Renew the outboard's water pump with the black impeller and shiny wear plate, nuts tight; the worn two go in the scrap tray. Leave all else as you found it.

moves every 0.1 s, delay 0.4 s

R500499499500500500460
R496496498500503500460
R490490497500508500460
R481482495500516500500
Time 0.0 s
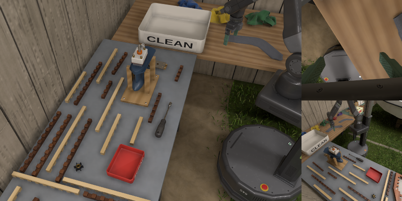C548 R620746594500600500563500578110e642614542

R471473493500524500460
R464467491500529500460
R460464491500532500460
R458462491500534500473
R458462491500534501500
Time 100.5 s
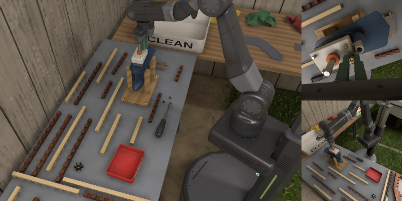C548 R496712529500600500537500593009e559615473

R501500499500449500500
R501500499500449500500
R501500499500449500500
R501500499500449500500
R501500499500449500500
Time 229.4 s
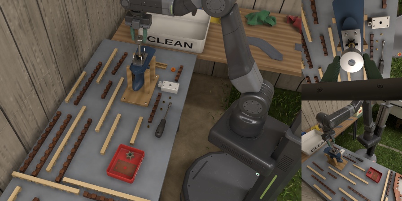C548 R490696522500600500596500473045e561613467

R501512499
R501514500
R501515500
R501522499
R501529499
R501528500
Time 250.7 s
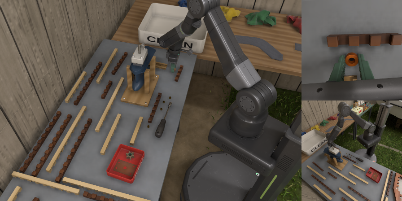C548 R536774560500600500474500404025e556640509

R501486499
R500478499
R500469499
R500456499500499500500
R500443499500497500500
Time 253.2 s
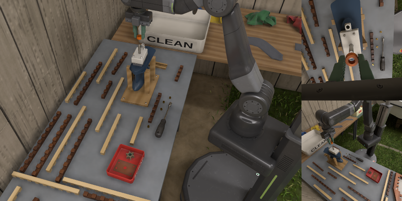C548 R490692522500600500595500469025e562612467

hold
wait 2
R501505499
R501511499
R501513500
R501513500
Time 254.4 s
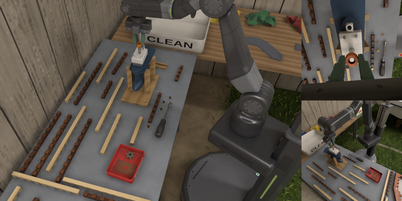C548 R490704522500600500596500473025e559614468

R501506499
hold
R501500500
hold
hold
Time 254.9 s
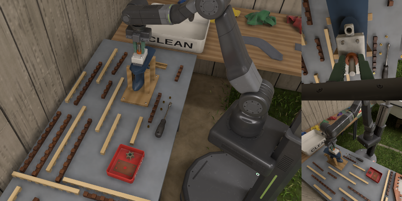C548 R490713522500600500596500473025e556616470

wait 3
R502500499
hold
hold
R501500500
hold
R501500500501500500513
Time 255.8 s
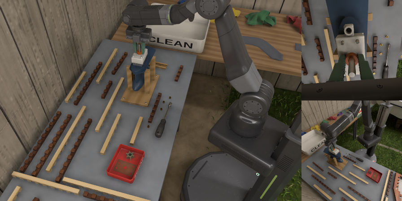C548 R490713522500600500596500473025e557616470

hold
hold
hold
hold
hold
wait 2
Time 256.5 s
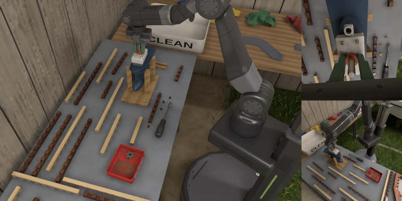C548 R490713522500600500596500473033e557616469

R501494500
R501489500
R501482499
R501476499500498500486
R502471499500490500500
R505470496500482500500
R515478488499477500500
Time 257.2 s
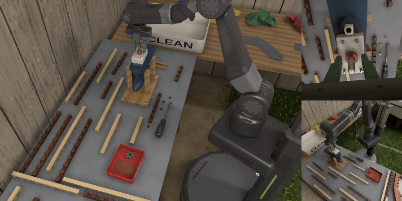C548 R490709522500600500596500473038e558615469

R524492481499474500500
R530512476500470500500
R533529473500466500500
R534539472500464500500
R534544472500463500500
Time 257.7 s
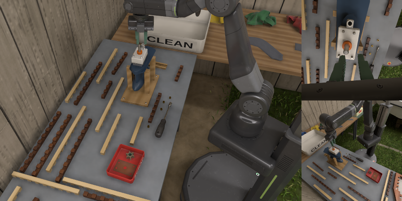C548 R494697518500600500600500502024e564611466

R531548474500462500500
R527551478500461500500
R521556483500461500500
R515559488500464500500
R509561493500478500500
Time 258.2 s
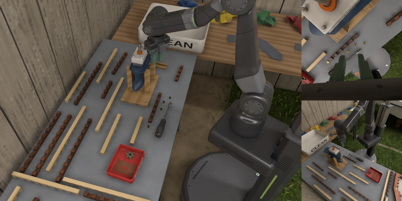C548 R514719502500600500572500570024e574605458

R505559497500491500500
R502551499
R501541499500499500500
R501530500
R501522500
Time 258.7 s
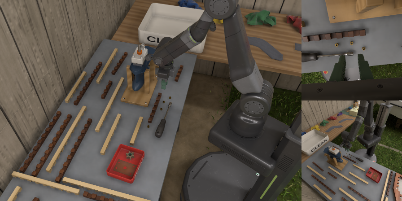C548 R521752497500600500528500596024e557614464

R501516500
R500511500
R501505500
hold
hold
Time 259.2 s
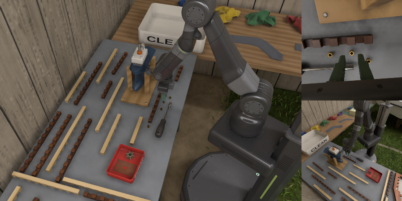C548 R521769496500600500527500596024e544624469

hold
R500499500
R500500500
R500504499
R501509499
R501509500
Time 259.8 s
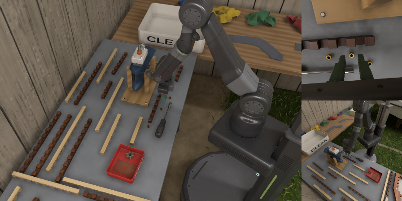C548 R521770497500600500527500596024e543625470

R501506500
R501504500
R501503500
hold
hold
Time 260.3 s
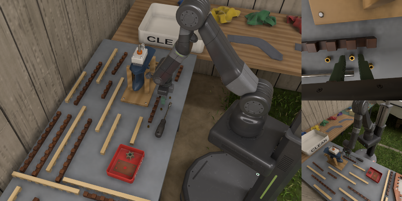C548 R521774497500600500527500596024e540628471

R501500499500500500476
hold
hold
R501499500
hold
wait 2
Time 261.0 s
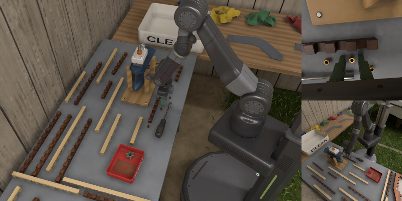C548 R521775496500600500527500596024e540629471

hold
R501498500
R501497500
R501495500
R500493500
R500490500
R501486500
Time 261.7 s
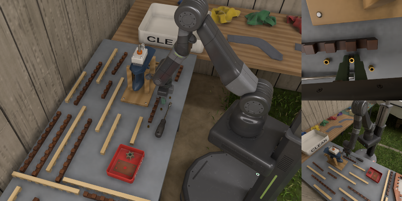C548 R521774497500600500527500596009e540629471

R501480499
R501472499500499500500
R501460500
R500449501500498500500
R499443503500494500500
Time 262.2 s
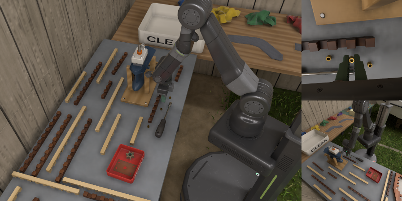C548 R521769497500600500527500596009e545624469

R496441506500489500500
R492442511499477500500
R489444516500465500500
R485447521500460500500
R482450524500459499500
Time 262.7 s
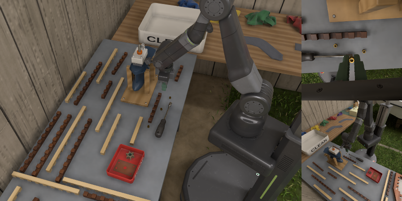C548 R520743497500600500520500598009e565609461

R477456530500459500500
R473462536500460500500
R471466539500460500500
R472470538500461500500
R479481530501467500500
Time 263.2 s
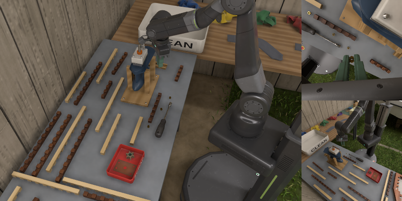C548 R513716507500600500461500592009e574605460

R485494520501474501500
R491507511500477501500
R496516506500480500500
R499519502500489500500
R501517500
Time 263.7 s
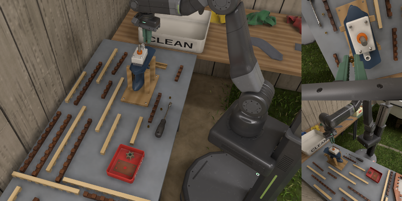C548 R498698527501600500408501538009e564612470

R501513499
R501508499
R501504499
hold
hold
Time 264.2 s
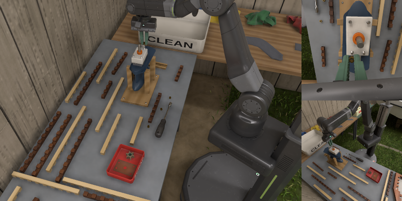C548 R496707529501600500401501516009e560615472

hold
R501504500500499501500
R501509500
R501509500
R500506499
hold
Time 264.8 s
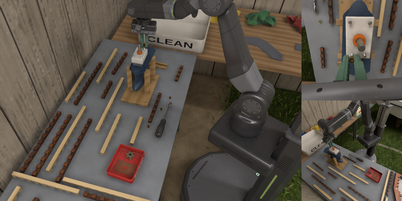C548 R496709529501600500401501516009e560615472

R501501499
hold
hold
R501501499500508499500
R501501499500519499500
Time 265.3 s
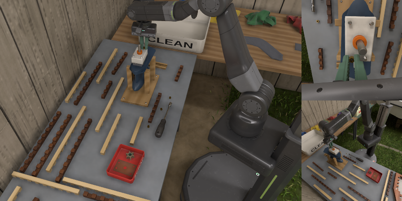C548 R496712529500600500401500515009e559615473

R501501499500534500500
R501501499500547500500
R501501499500553500500
R501501499500554500500
R501501499500554500500
R501501500500554500500
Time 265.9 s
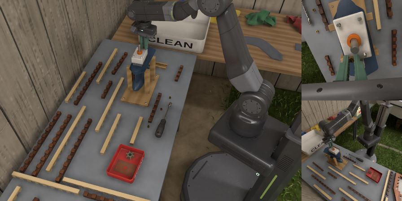C548 R496712529500600500420500560009e559615473

R501501500500554500500
R501501500500554500500
R501501500500554500500
R501501500500554500500
R501501500500554500500
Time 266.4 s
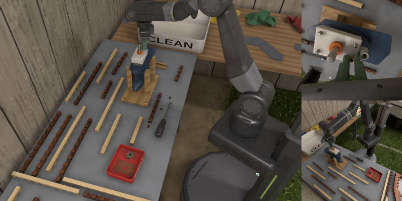C548 R496712529500600500499500600009e559615473

R501501500500554500500
R501501500500554500500
R501501500500554500500
R501501500500554500500
R501501500500554500500
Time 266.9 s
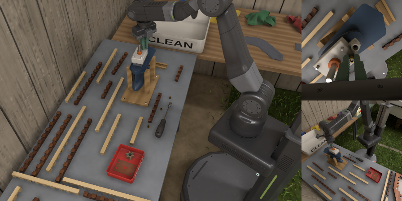C548 R496712529500600500585500553009e559615473

R501501500500555500500
R501501500500555500500
R501501500500554500500
R501501500500550500510
R501501500500531500504
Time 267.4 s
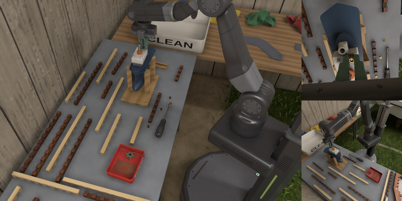C548 R496712529500600500584500445009e559616473

R501501500500511500500
hold
hold
hold
R502498499
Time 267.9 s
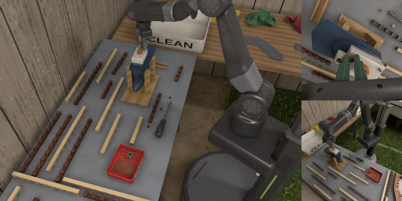C548 R496712529500600500530500405009e559616473

R501495499
R501492499500496500503
R501493500500476500500
R501496500500455500500
R501498500500445500500
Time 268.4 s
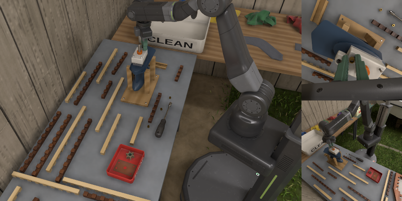C548 R496712529500600500530500405013e559615473

R500498499500443501500
R501499499500443501500
R501499500500443500500
R501499500500443500500
R501500500500444500500
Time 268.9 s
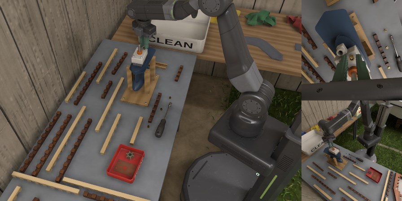C548 R496710529500600500589500455016e560615472

R501500499500444500500
R501499499500443500500
R501499499500443500500
R501499500500443500500
R501499500500443500500
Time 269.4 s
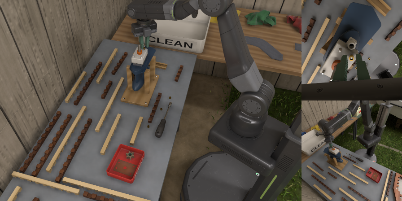C548 R496710529500600500582500558016e560615472

R501499500500443500500
R501499499500443500500
R501500499500443500500
R501500500500443500500
R501499500500443500500
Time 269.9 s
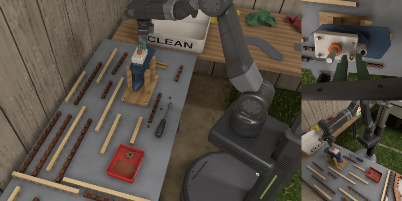C548 R496710529500600500497500600016e559615472

R501499499500444501500
R501499499500444501500
R501499500500443500500
R500500500500443500500
R500501499500443500500
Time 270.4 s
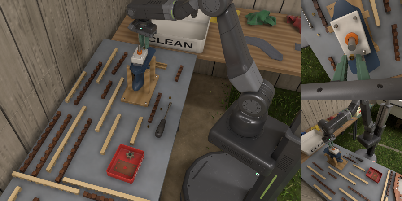C548 R496710529500600500406500533016e559615472

R501501499500447501500
R501504500500467501500
R501506500500489500484
R501505499
hold
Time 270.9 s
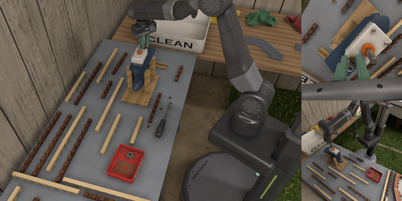C548 R496711529500600500425500433016e559615472

hold
R501499500
hold
hold
hold
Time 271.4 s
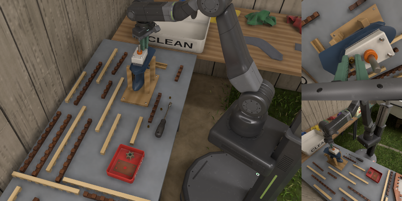C548 R496713529500600500432500426009e559616473

R501499500500524500500
R501499500500548500500
R501499500501556500500
R501499500501557500500
R501499500500557500500
R501499500500557500500
R501499500500557500500
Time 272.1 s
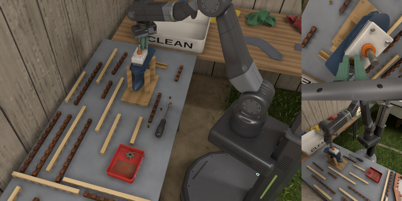C548 R496713529500600500406500465009e559616473

R501499500500557500500
R501499500500557500500
R501499500500556500500
R501499500500556500500
R501499500500557500500
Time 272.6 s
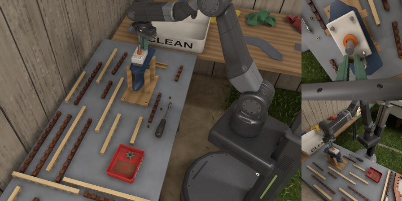C548 R496713529500600500434500575009e559616473

R501499500500557500500
R501499500500557500500
R501499500500557500500
R501499500500557500500
R501499500500557500500
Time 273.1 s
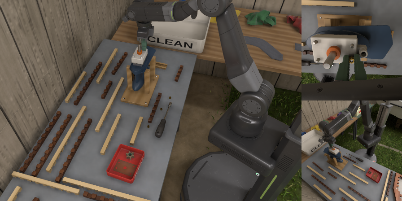C548 R496713529500600500536500593009e559616473

R501499500500557500500
R501499500500557500500
R501499500500557500500
R501499500500556500500
R501499500500556500500
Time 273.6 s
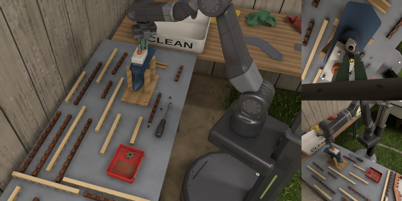C548 R496713529500600500599500511009e559616473

R501499500500557500500
R501499500500553500510
R501499500500533500504
hold
hold
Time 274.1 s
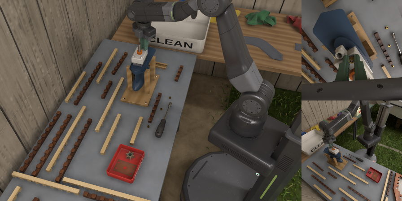C548 R496713529500600500556500417009e559616473

R501499500500500500500
R501495500
R501492500500496500497
R501492501501475500500
R501495500500454500500
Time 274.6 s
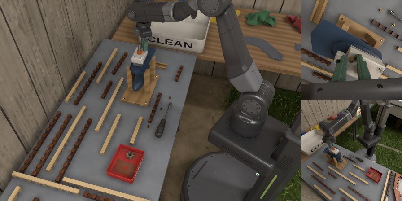C548 R496713529500600500530500405019e559616473

R501498499500445500500
R501499499500443501500
R501499499500443500500
R501499500500443500500
R501499500500443500500
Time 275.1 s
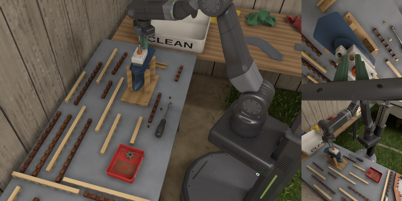C548 R496710529500600500570500428016e559615473

R501499500500443500500
R501499499500443500500
R501500499500444500500
R501500499500444500500
R501499500500443500500
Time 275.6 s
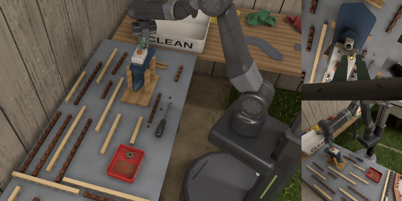C548 R496710529500600500592500539016e559615472

R501499500500443500500
R501499500500443500500
R501499499500443500500
R501499499500443500500
R500499499500443500500
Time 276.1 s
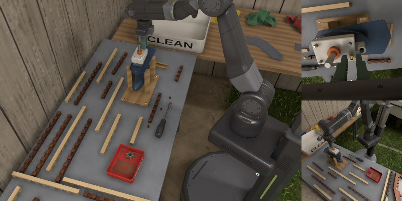C548 R496710529500600500508500600016e559615472

R500499500500443500500
R501500500500443500500
R501500500500443500500
R501499499500444500500
R501499499500444501500
